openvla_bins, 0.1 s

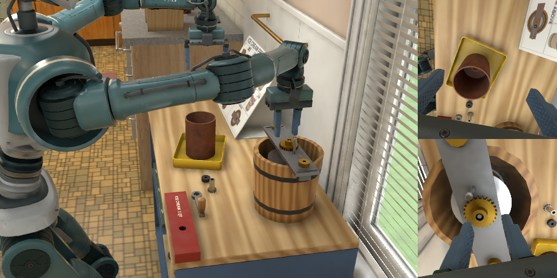R 203 -21 1235, 0 89 46, -98 9 -18, 38. L -8 -243 1538, -1 89 46, 100 -3 8, 110. Base. Camera 786, 1 -89 -46

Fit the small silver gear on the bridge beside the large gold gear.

110 126 134 129 128 129 81 128 128 128 128 128 128 254 128 128 128
